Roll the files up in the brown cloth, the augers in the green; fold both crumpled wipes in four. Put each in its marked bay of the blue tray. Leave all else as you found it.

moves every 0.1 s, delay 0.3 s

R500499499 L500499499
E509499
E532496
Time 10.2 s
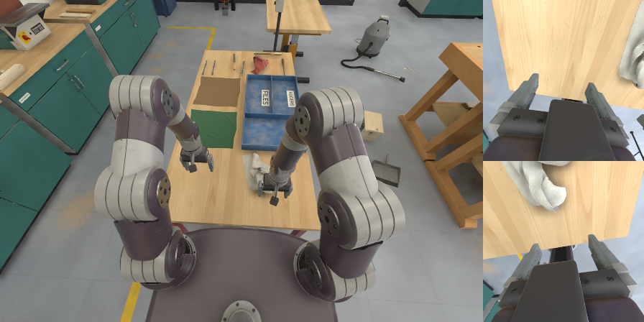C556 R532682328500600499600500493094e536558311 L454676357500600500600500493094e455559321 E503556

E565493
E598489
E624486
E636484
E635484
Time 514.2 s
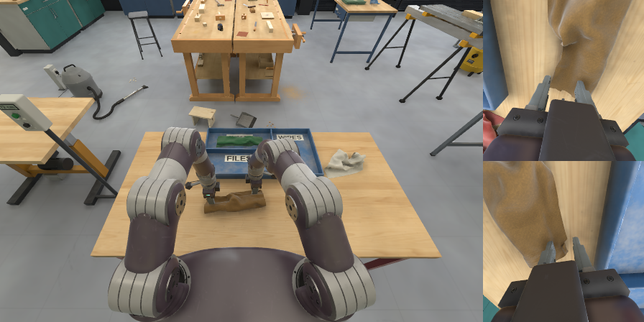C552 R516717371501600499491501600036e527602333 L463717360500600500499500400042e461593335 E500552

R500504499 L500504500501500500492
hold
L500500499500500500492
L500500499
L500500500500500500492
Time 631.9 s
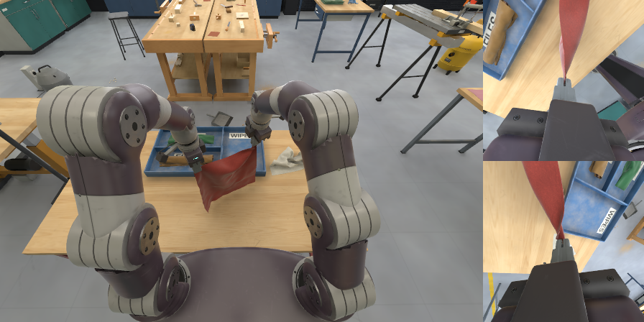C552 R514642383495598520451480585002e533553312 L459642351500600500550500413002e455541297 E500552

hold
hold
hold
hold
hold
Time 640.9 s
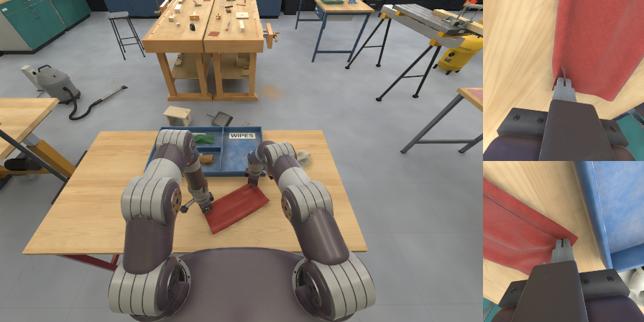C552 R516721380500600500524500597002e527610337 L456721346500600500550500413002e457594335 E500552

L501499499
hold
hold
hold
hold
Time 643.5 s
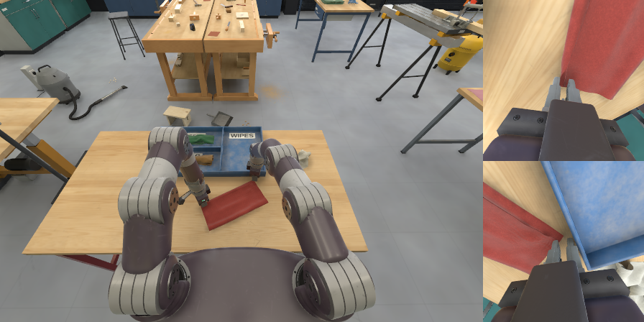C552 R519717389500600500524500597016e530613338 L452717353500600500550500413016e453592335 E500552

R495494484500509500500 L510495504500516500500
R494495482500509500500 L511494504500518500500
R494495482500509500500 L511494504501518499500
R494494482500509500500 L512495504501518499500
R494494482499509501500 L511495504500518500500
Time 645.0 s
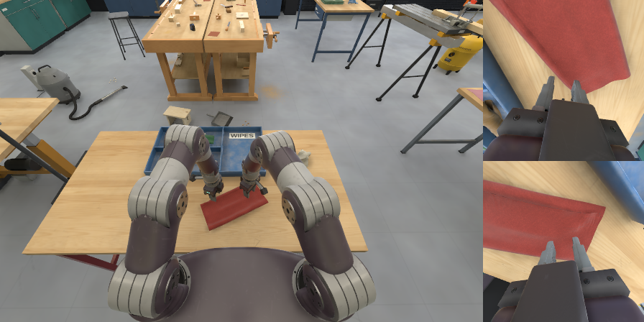C552 R510712363500600500566500575036e521594332 L468712361500600500463499407036e464590335 E500552

R495500476500510500500 L511500507500518500500
R494500477499510500500 L511501506500518500500
R492502479499510500500 L512501507501518500500
R489504482500509500500 L514503507501518500500
R485506486500509500500 L516506507500517500500
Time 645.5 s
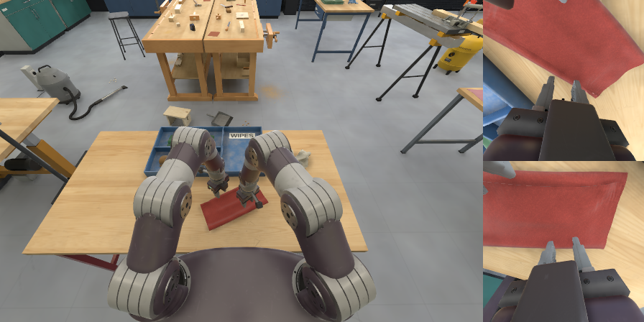C552 R507713350500600500579500561036e517591328 L473713365500600500434500425036e467592335 E500552

R483507489500508501500 L517507507500517499500
R486506493500507501500 L515506506500514499500
R490504495500505500500 L511504503500510500500
R494502497 L506502501501505500500
R498500498
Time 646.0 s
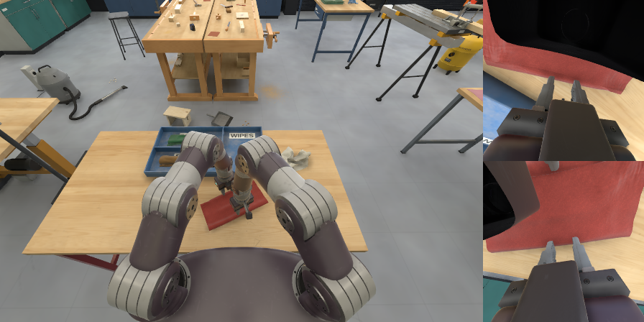C552 R500716342500600500588500547036e510592324 L481716370500600500413500450036e472597335 E500552

hold
hold
R500502498 L500502497
R499505497 L500505494
R499508495 L500508491
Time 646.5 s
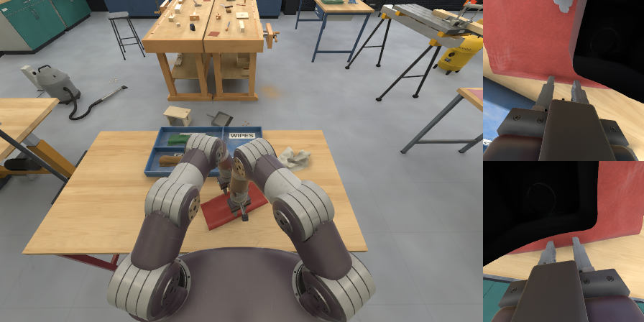C552 R498717342500600500590500544036e508593323 L483717371500600500410500456036e474600335 E500552

R499509495 L499509490
R500509496 L499509493
R500507498 L500507497
R500506499 L500505499
R500504499 L500503499
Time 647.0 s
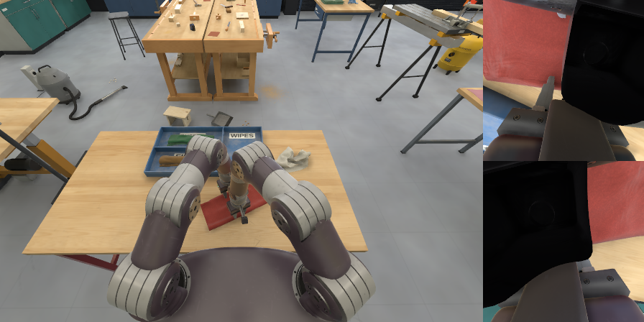C552 R497720340500600500590500544036e507596323 L483720368500600500410500456036e475601335 E500552

L500502499
hold
hold
R501503499499501500497 L500502499500500500497
hold
R501503499500500500497 L500502499499500500497
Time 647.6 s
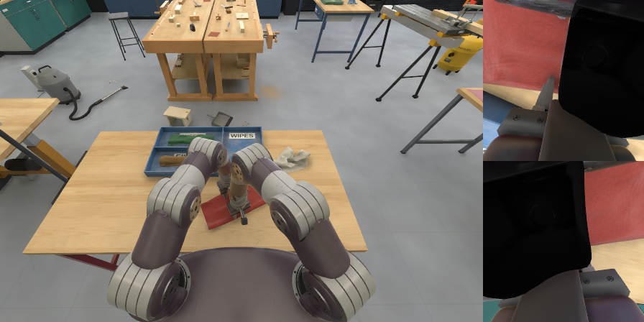C552 R497722341500600500590500544036e507598324 L483723368500600500410500456036e475604336 E500552

hold
R500503499500500500497 L500502499500500500497
hold
R500503499500500500497 L500502499500500500497
hold
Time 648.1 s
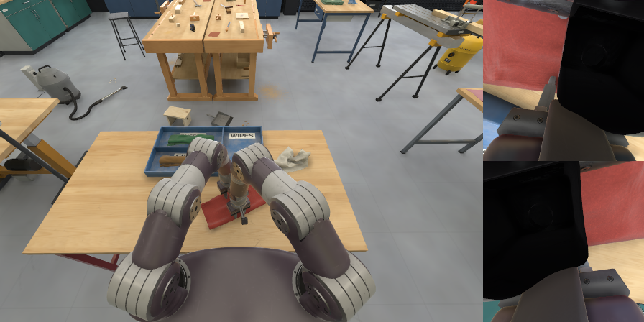C552 R497722341500600500590500544031e507598324 L483722368500600500410500456031e475604336 E500552

R501503499499500500497 L500502499500500500497
hold
R500503498500500500497 L500502499500500500497
hold
R501503499500500500497 L500502499499501500497
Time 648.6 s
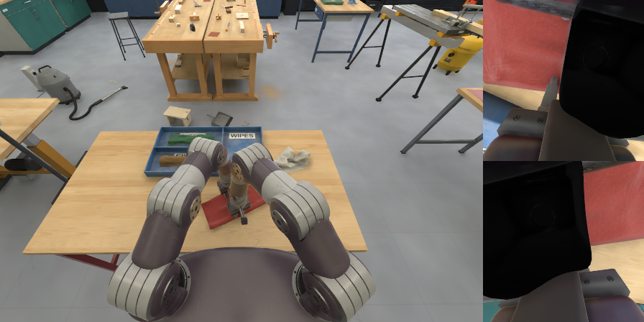C552 R497722341500600500590500544025e507598325 L483722368500600500410500456025e475604336 E500552

hold
R500503498499500500497 L499502499500500500497
hold
R500503498500499500497 L500502499500500500497
hold
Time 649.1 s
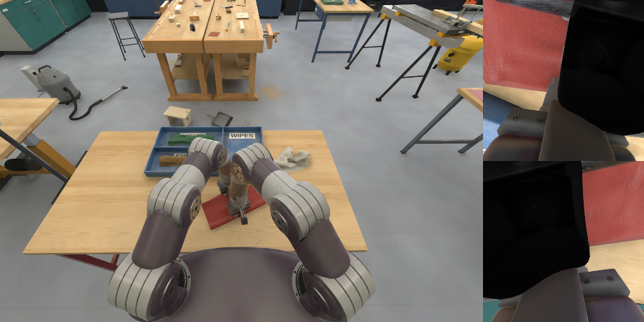C552 R497722341500600501590500544022e507598324 L483722368500600500410500456021e475604336 E500552

R501503499500500500497 L499502499500500500497
R501503499
R501503498499500500497 L500502499500500500497
hold
R501503499500500500497 L500502499500500500497
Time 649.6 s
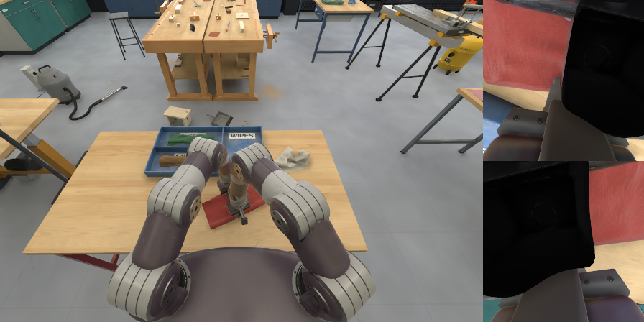C552 R497722341500600501590500544017e507598324 L483722368500600500410500456014e475604336 E500552

hold
R501503498500500500497 L500502498499500500497
hold
R501503498499500500497 L500502499500500500497
hold
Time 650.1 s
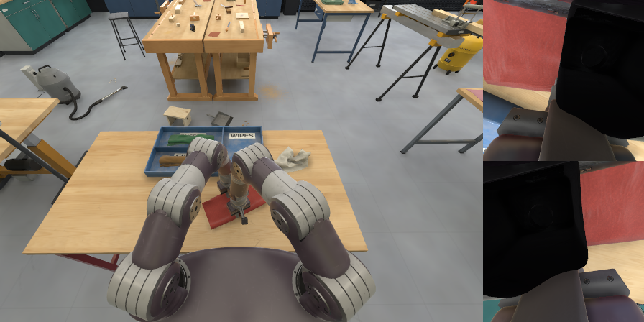C552 R497722341500600501590500544014e507598324 L483722368500600501410500456009e475604336 E500552

R501503498500500499497
hold
R500503499499500500497
hold
R501503499
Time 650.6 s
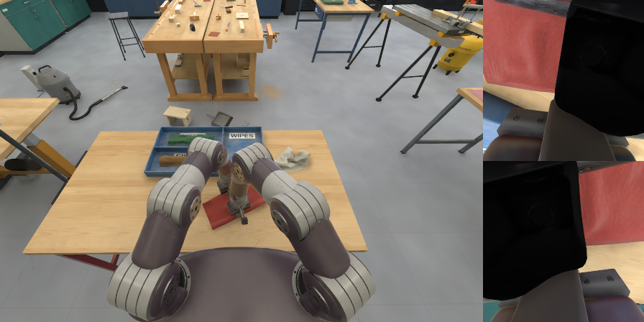C552 R497722341500600500590500544003e507598324 L483722368500600500410500456000e475603336 E500552

hold
hold
hold
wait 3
R501502499500500500540 L500501499500500500540
R501500499500500500540 L500499499500500500540
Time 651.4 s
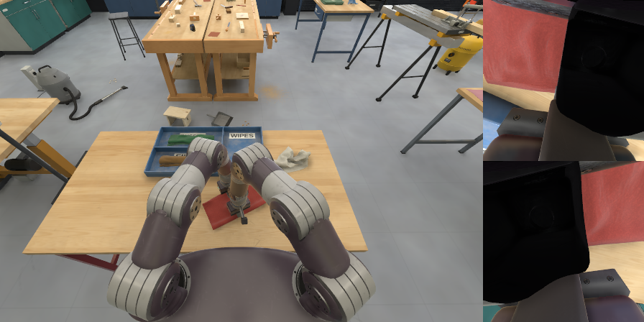C552 R497722341500600500590500544000e507598325 L483722368500600500410500456000e475604336 E500552

R501496499500500500540 L500495499500500500540
R500493498500500500530 L500492499500500500528
R500494498 L500493499
L500497498
hold
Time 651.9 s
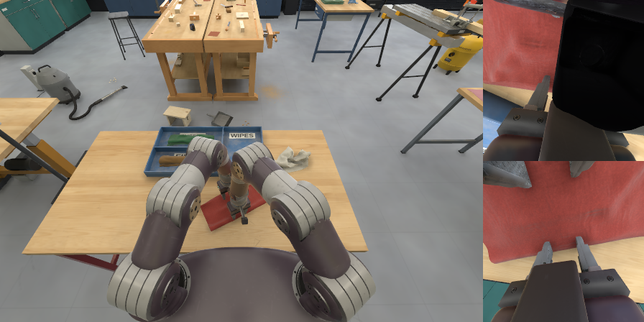C552 R497722340500600500590500544049e507597324 L483722367500600500410500456052e475602335 E500552

R500499500
hold
hold
R501502500 L500502499
R501504500 L499504499
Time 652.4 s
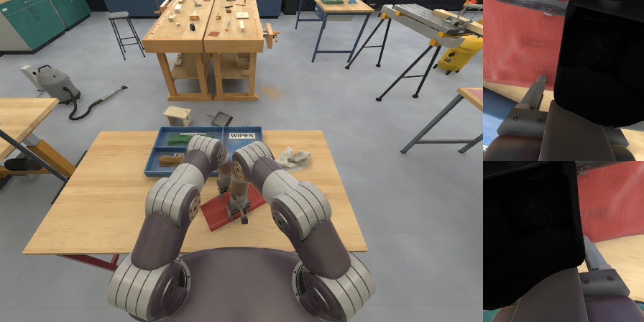C552 R497720340500600500590500544068e507596323 L483720367500600500410500456068e475601335 E500552

R500505500 L499505499
R500505500 L500505498
R500503500 L500503498
L500501499
hold
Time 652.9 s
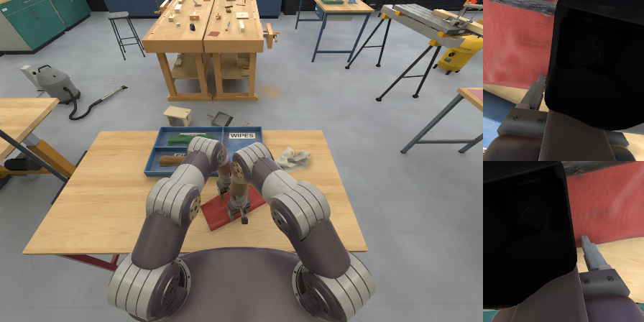C552 R497722340500600500590500544068e507598324 L483722367500600500410500456068e475603335 E500552

hold
R500502500500500500497 L500501499500500500497
hold
R500502499500500500497 L500501499500500500497
hold
R501502499500500500497 L500501499500500500497
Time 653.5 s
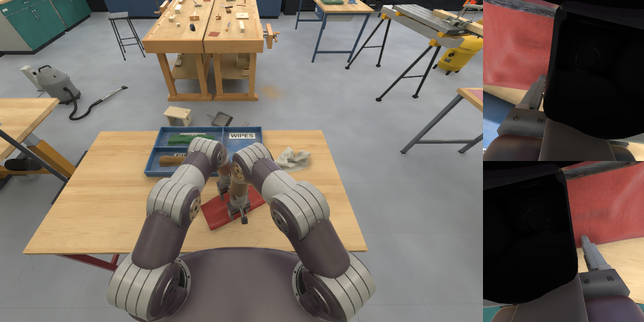C552 R497722341500600500590500544068e507598325 L483722367500600500410500456068e475603336 E500552

hold
R500502499500500500497 L500501499500500500497
hold
R501502499500500500497 L500501499500500500497
hold
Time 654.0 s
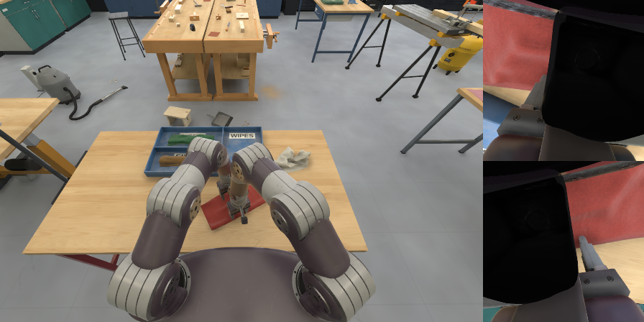C552 R497722341500600500590500544060e507598324 L483722367500600500410500456060e475603336 E500552

R500502498500500500497 L500501499500500500497
hold
R501502499499500500497 L500501499500500500497
hold
R501502499500500500497 L500501499500500500497
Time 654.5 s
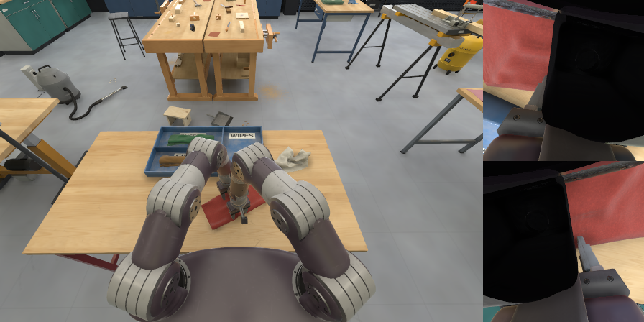C552 R497722341500600500590500544053e507598324 L483722367500600500410500456052e475603336 E500552

hold
R500502498
hold
hold
hold
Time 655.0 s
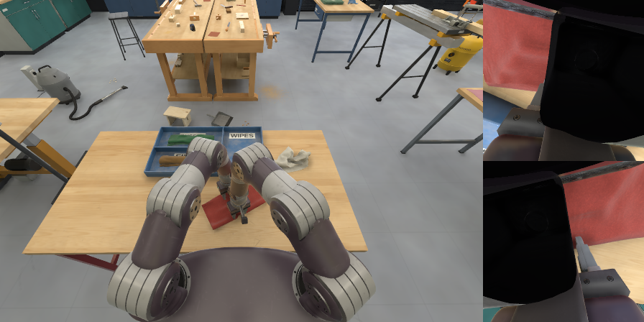C552 R497722341500600500590500544047e507598325 L483722367500600500410500456046e475603336 E500552

R501502498500499500497 L500501499500500500497
hold
R500502498499500500497 L500501499500501500497
hold
R501502499500500500497 L500501499500500500497
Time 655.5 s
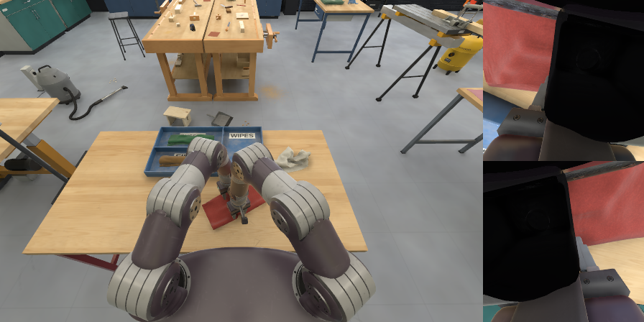C552 R497722341500600501590500544045e507598324 L483722367500600500410500455043e475603336 E500552

hold
R500502499500500500497 L500501499500500500497
hold
R500502498500500500497 L500501499500500500497
hold
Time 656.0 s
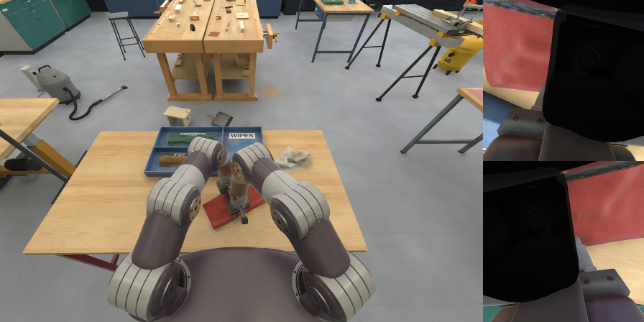C552 R497722341500600500590500544037e507598324 L483722367500600501410500456035e475603336 E500552

R501502499499500500497 L500501499500500500497
hold
R501502498500500500497 L500501499500500500497
hold
R500502498500500500497 L500501499499500500497
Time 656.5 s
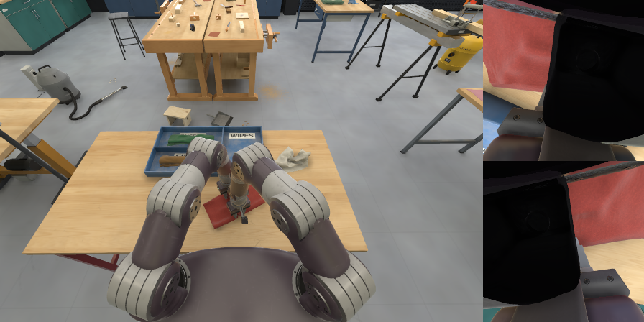C552 R497722341500600500590500544032e507598325 L483722367500600501410500456030e475603336 E500552

hold
R501502499500500499497 L500501499500501500497
hold
R501502499499500500497 L500501499500500500497
R501502499
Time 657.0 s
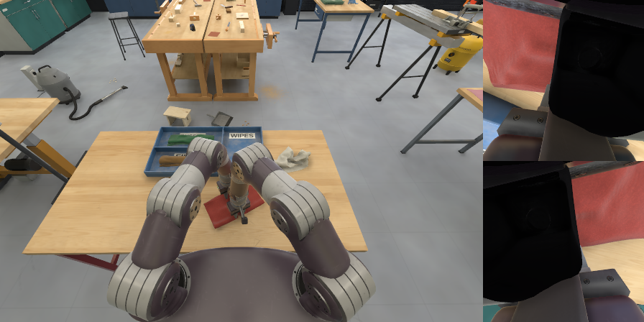C552 R497722341500600500590500544027e507598324 L483722367500600500410500456025e475603336 E500552

R501502499500500500497 L500501499500500500497
hold
R501502498500500500497 L500501499500500500497
hold
R501502498500500500497 L500501499500500500497
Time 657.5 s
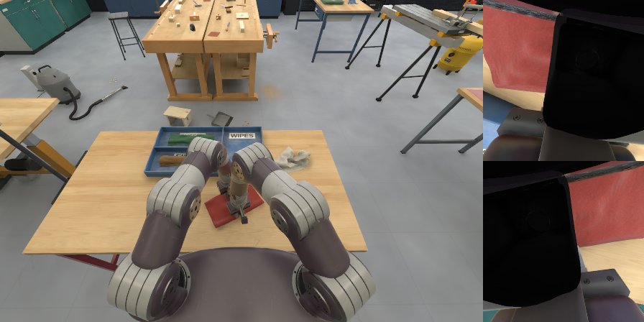C552 R497722341500600500590500544021e507598325 L483722367500600500410500456018e475603336 E500552

hold
R501502499500500499497 L500501499500500500497
hold
R501502498499500500497 L500501499500500500497
hold
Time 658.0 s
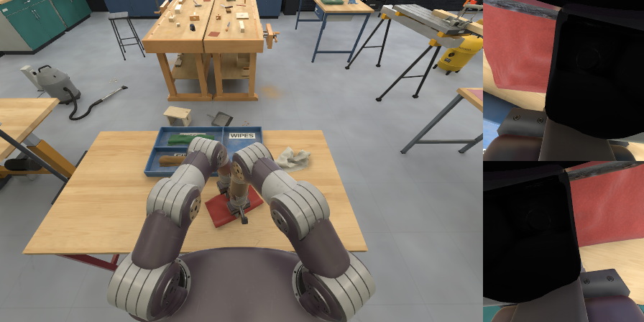C552 R497722341500600501590500544015e507598324 L483722367500600500410500456012e475603336 E500552

R501502499500500500497 L500501499500500500497
hold
R501502498500500500497
hold
R501502498500500499497
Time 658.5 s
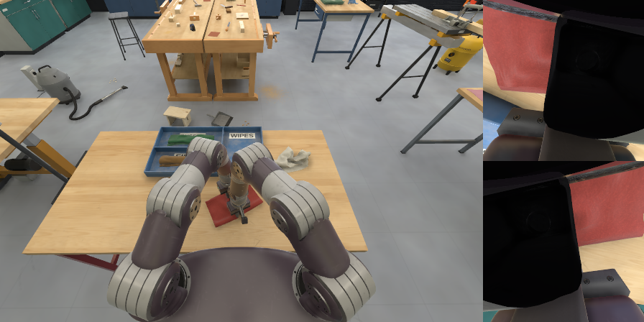C552 R497722341500600500590500544011e507598325 L483722367500600500410500456006e474603336 E500552

hold
hold
hold
hold
hold
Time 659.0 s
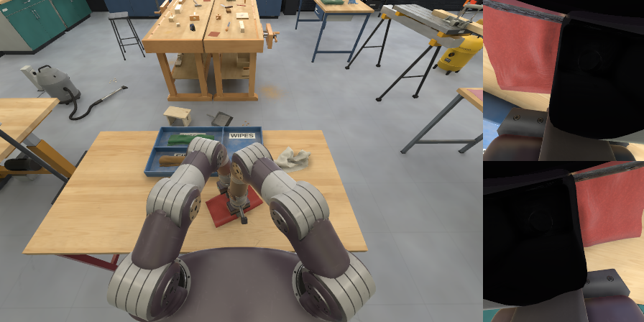C552 R497722341500600501590500544004e507598324 L483722367500600500410500456006e474603336 E500552

hold
R501495498 L499495499
R501488498 L499487499
R501479499 L500478499
R501472499 L501471499
R502467499500499500500 L501467499500498500500
R503466501499496500500 L501466499500496500500
R506465503499492500500 L501465498500492500500
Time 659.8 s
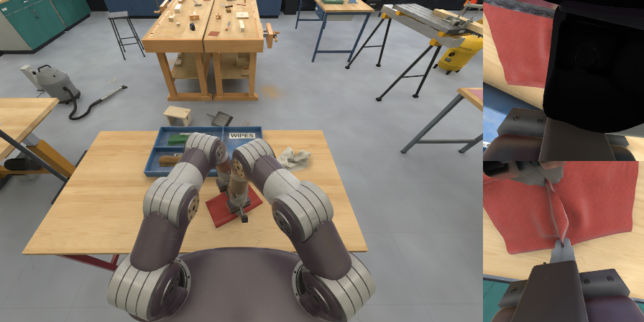C552 R497716340500600500590500544004e507593323 L483716367500600500410500456006e474598334 E500552

R510464504500488500500 L501463498499488500500
R512463504500486500500 L501462498499486500500
R511465505500486499500 L502464497499486501500
R511473508500485499500 L503473496500485501500
R512482510500483499500 L504483495500483500500
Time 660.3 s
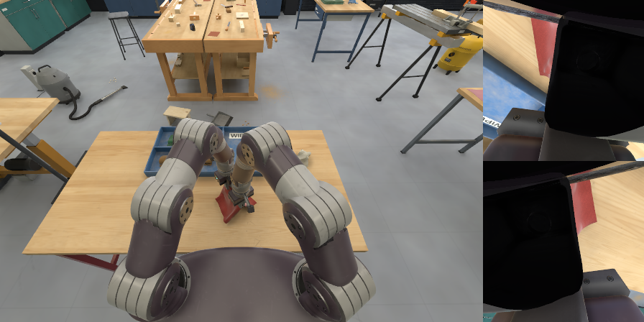C552 R500699342500600500584500554004e513577319 L483699367501600500416501446006e473582330 E500552

R512487510500482500500 L504487494499482500500
R511488510500482500500 L504488494499482500500
R511487511500483499500 L504487494500483500500
R511487510500483499500 L504487494500483500500
R512487509500482500500 L504487494500482500500
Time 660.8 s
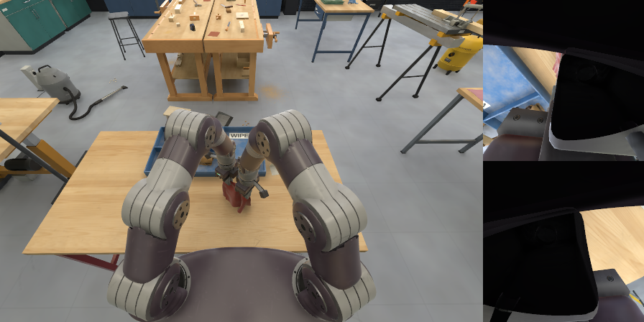C552 R506685347499600500561500579004e520567317 L485685364500600500439500421006e473572325 E500552

R512487510500482500500 L504487494500482500500
R512487511501483499500 L504487493499483500500
R511488511501483499500 L504487494500483500490
R511488510500482500500 L504487494500482500500
R510487509500483500500 L504488494500483500500
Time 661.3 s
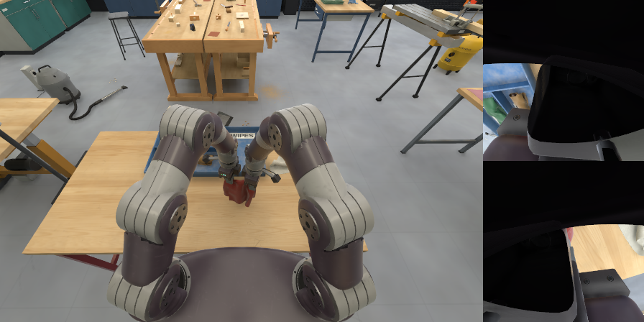C552 R513678353500600500532501595004e525564317 L487678362500600500468500405006e473567321 E500552

R509489507500486499500 L503490495499486500500
R507493505500490499500 L502492496499490500500
R503496503500495500500 L501496497500495500500
hold
hold
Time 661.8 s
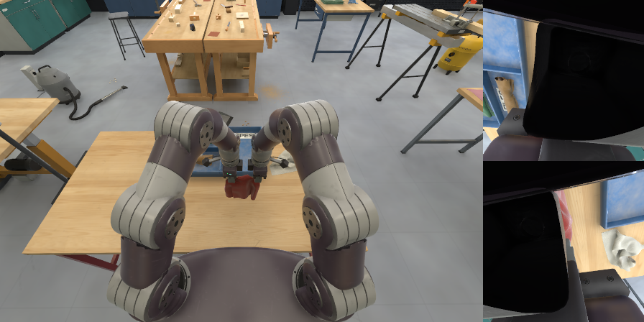C552 R518673358500600500505500600004e530561317 L488673359500600500495500400005e473562317 E500552

hold
hold
hold
L500499499500499500500
hold
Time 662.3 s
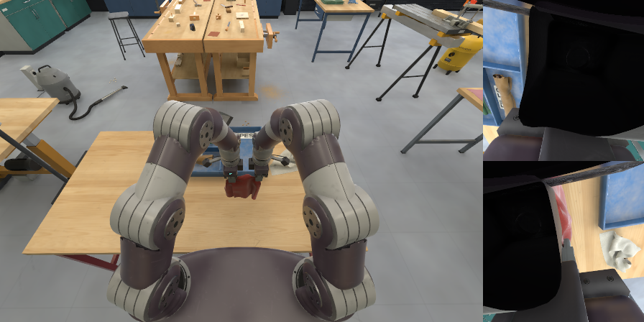C552 R518672359500600500500500600004e530561317 L489672359500600500499500400005e473561317 E500552

hold
R500499498
hold
hold
hold
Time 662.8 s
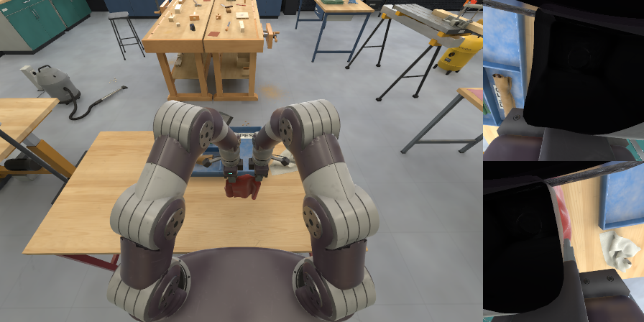C552 R518672359500600500500500600004e530561317 L489672359500600500500500400005e473561317 E500552

hold
hold
hold
hold
hold
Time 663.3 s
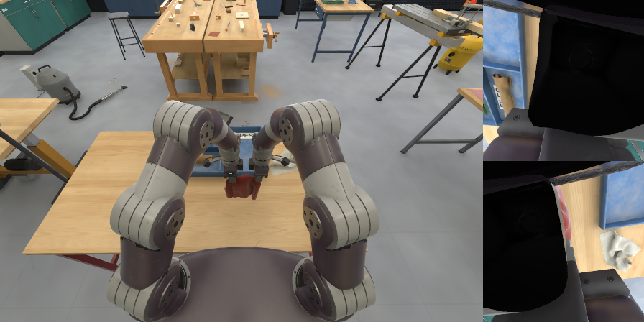C552 R518672359500600500500500600004e530561317 L489672359500600500500500400005e473561317 E500552

hold
hold
R500507498 L499506498
R501515497 L499515497
R502524495 L500524495
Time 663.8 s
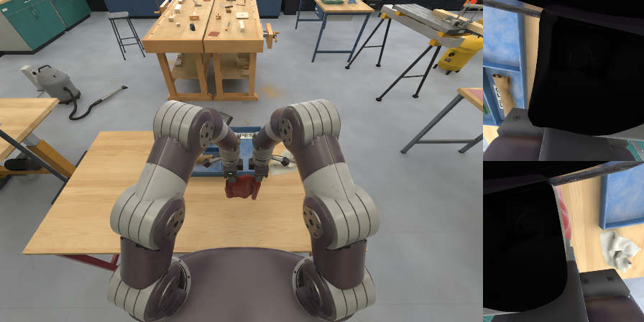C552 R518672359500600500500500600004e530561317 L489672359500600500500500400005e473561317 E500552

R502530495 L500530495
R502530498 L500530498
R502527503 L500527504
R501523511 L499523510
R500520516 L499520516
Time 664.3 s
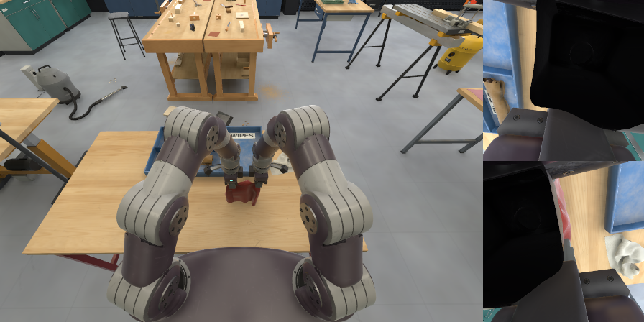C552 R519682357500600499500501600004e529567321 L489682357500600500500500400005e475567320 E500552

R500518518 L499519519
R500518517 L499518518
R500515514 L499514514
R500510509 L500509510
R501504504 L500504504
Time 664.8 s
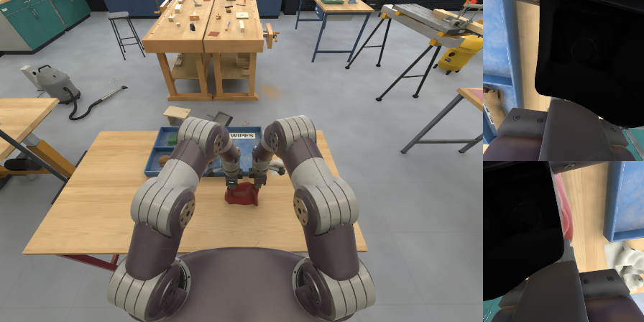C552 R519695364500600499500501600004e529579328 L489695364500600499500499400005e476580328 E500552

hold
hold
L499499499
hold
hold
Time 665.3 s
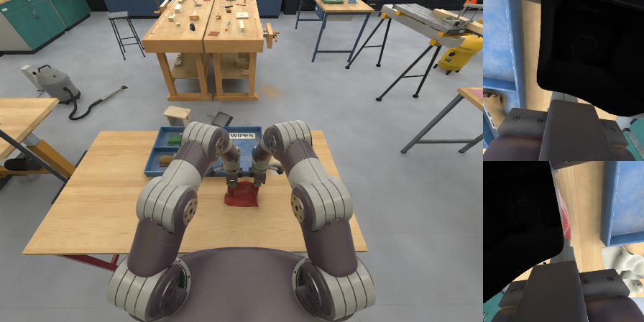C552 R520700368500600499500501600004e529585331 L489700369500600500500500400005e476585330 E500552

hold
L499499499
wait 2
B501500500
B507500500
B518500500
B530500500
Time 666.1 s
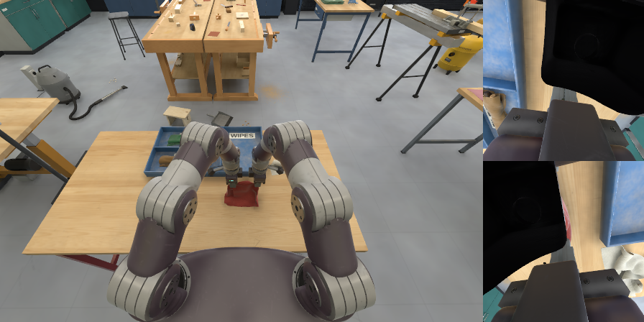C552 R520700368500600500500500600004e529585331 L489700369500600500500500400005e476585330 E500552

B541500500
B548500500
B553500501
B553501501
B550501500
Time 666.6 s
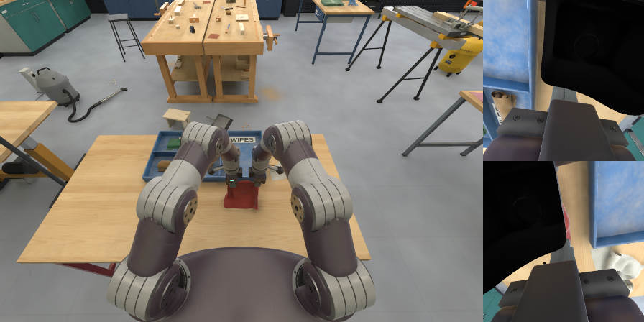C552 R520700369500600500500500600004e529585333 L489700370500600500500500400005e476586332 E500552

B543500500
B535500500
B524500500
R500498497 B511500500
hold
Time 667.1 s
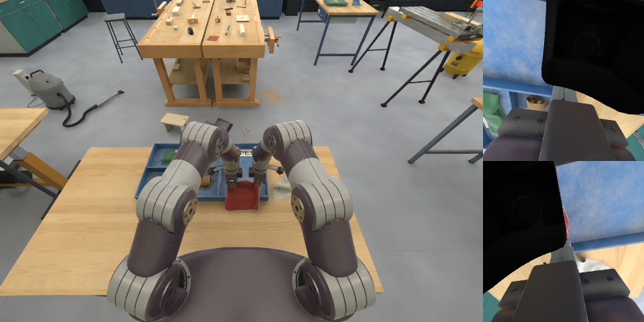C552 R520700368500600499500501600004e529585330 L489700368500600500500500400005e476585329 E500552

hold
hold
hold
hold
hold
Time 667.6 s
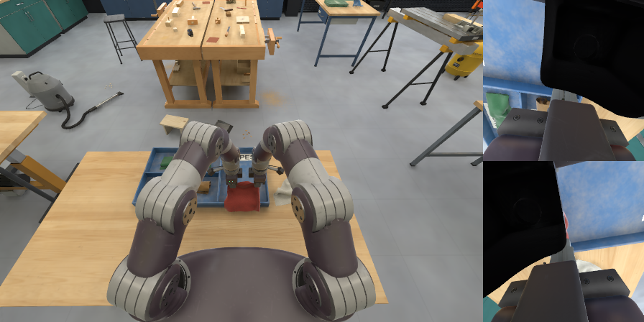C552 R519700368500600500500500600004e529584331 L489700368500600500500500400005e476585330 E500552

hold
hold
hold
hold
hold
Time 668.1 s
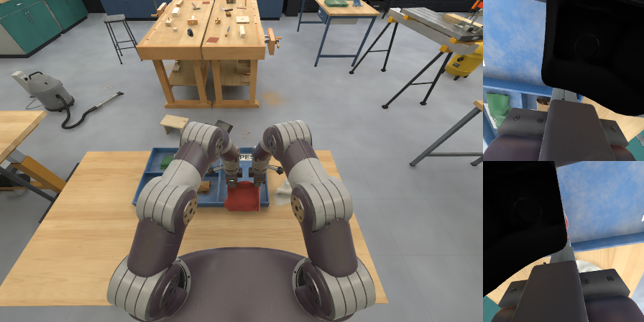C552 R519700368500600499500501600004e529585331 L489700369500600500500500400005e476585330 E500552

hold
R500499499 L500499499
R500500500 L500500500
R500503503 L500503503
R500507507499500500500 L499507506499500500500
